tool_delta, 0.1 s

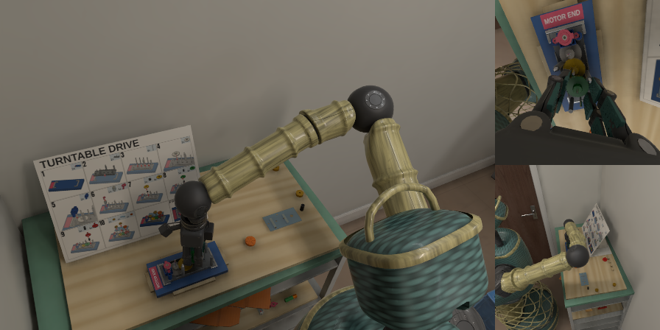R -66 973 608, 0 100 0, 8 0 100, 35. Camera 1059, 6 71 70, 100 -8 0

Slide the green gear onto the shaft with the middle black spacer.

R500500505500500500497
